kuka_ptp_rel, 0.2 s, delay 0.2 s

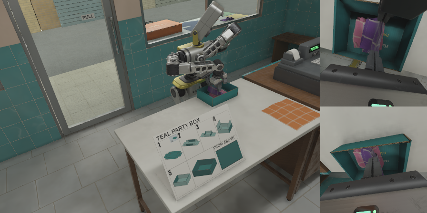R joints 105 36 -101 112 -69 74 71, 363 -66 933, -13 21 -97, 2 -98 -21, 2. L joints 130 -14 -106 110 113 -73 111, 265 -65 934, 25 21 -94, 1 -98 -22, 2. Torso joints 348. Base. Camera 1422 -1055 1732, -76 37 -54, 50 86 -10

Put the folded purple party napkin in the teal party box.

R: PTP_REL {A1 -1.24, A2 0.97, A3 -1.52, A4 0.54, A5 -2.11, A6 -0.75, A7 -0.53}
R: GRIP(1.7)
L: PTP_REL {A1 -2.15, A2 -1.97, A3 -1.39, A4 -1.52, A5 -1.79, A6 1.48, A7 1.12}
L: GRIP(0.4)
